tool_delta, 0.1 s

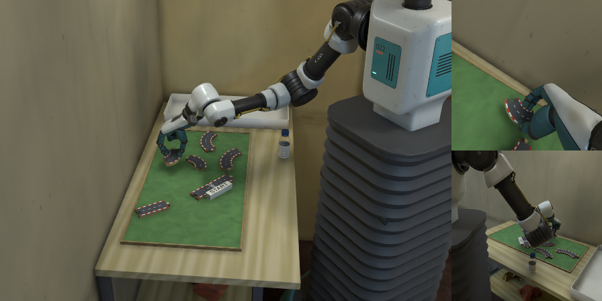R -160 888 1436, 0 100 0, -98 0 17, 26, tips 15 27 124, 23 68 125, 6 68 125, -10 43 56, -22 42 50. Base. Camera 1636, 0 52 85, 100 -1 0

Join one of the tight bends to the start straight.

R550484501500499534486t502517495i499492498m499493498r500500500l500500500 B500500500
